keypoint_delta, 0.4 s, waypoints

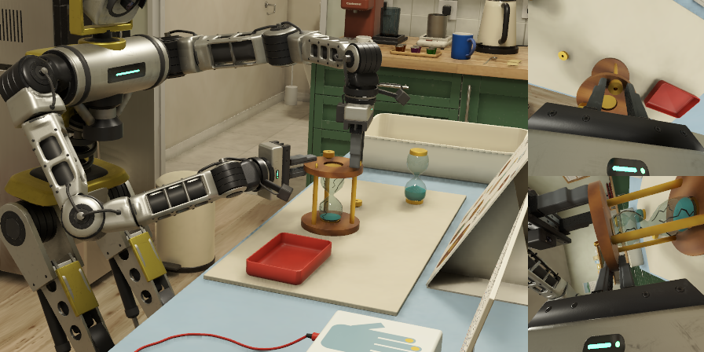R 111 512 1775, 79 0 62, 0 100 0, 12. L 204 488 1737, 0 100 0, -23 0 -97, 34. Base. Camera 1451, 1 29 96, 100 -3 0

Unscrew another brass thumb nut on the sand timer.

R500500500500512500500488500 L500500501464500531539500467 B500500500
